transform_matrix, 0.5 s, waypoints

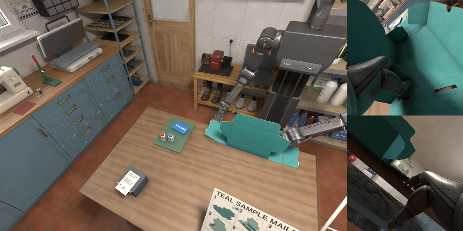R 395 -330 813, 81 10 -57, 57 7 82, 81, tips 13 -11 103, 18 89 104, 3 87 106, -11 90 102, -24 88 86. L 492 -11 864, -1 -7 -100, -40 92 -6, 0, tips 15 -37 102, 14 -46 104, 4 -45 104, -10 -42 101, -23 -43 91. Base. Camera 1258 -70 1832, -55 -43 -71, -53 84 -9
right matrix: -0.126 0.570 0.812 0.395 0.992 0.072 0.104 -0.330 0.001 0.819 -0.574 0.813; gripper: 0.081; thumb: 0.013 -0.011 0.103; index: 0.018 0.089 0.104; middle: 0.003 0.087 0.106; ring: -0.011 0.090 0.102; little: -0.024 0.088 0.086
left matrix: -0.918 -0.396 -0.008 0.492 -0.395 0.916 -0.073 -0.011 0.036 -0.064 -0.997 0.864; gripper: 0.000; thumb: 0.015 -0.037 0.102; index: 0.014 -0.046 0.104; middle: 0.004 -0.045 0.104; ring: -0.010 -0.042 0.101; little: -0.023 -0.043 0.091
base: 0.000 0.000 0.000

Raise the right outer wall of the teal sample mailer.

right matrix: -0.123 0.644 0.755 0.389 0.992 0.081 0.093 -0.283 -0.002 0.760 -0.650 0.909; middle: 0.003 0.091 0.104; ring: -0.011 0.089 0.102
left matrix: -0.918 -0.397 -0.018 0.488 -0.396 0.916 -0.063 -0.009 0.041 -0.051 -0.998 0.853; thumb: 0.017 -0.062 0.088; index: 0.017 -0.030 0.097; middle: 0.004 -0.038 0.101; ring: -0.010 -0.040 0.101
